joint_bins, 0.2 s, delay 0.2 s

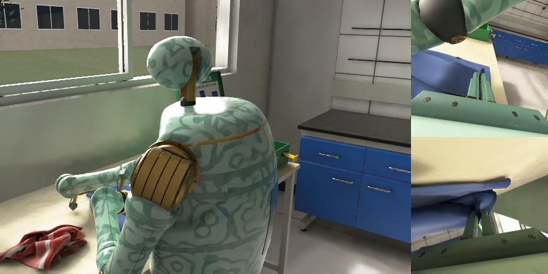R joints 50 24 -46 53 45 -151 -1, 507 -477 55, -22 -92 -34, 97 -25 7, 10. L joints 27 -7 -58 94 94 -77 -36, 234 -242 121, -42 -85 -31, -90 44 0, 5. Torso joints 339. Base. Camera -129 936 684, 15 -95 -27, -99 -16 3

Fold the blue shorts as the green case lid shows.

128 128 128 128 128 128 128 82 128 128 128 128 128 128 128 14 128 128 128 128
